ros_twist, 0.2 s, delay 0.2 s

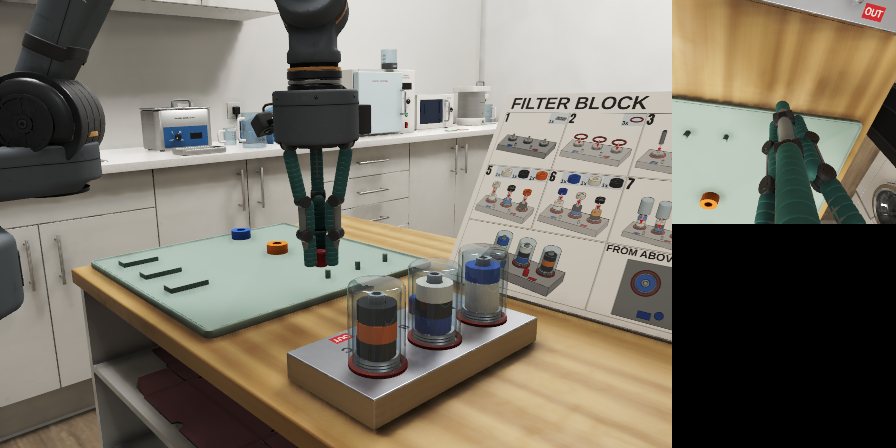R 465 -167 78, 1 0 -100, -60 -80 0, 14. Base. Camera 40 -687 267, 64 74 -22, 75 -66 -2

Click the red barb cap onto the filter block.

twist: {linear: {x: -0.086, y: -0.213, z: 0.028}, angular: {x: 0.02, y: -0.02, z: 0.20}}
gripper: {position: 0.009}
cmd_vel: {linear: {x: 0.000, y: 0.000}, angular: {z: 0.00}}
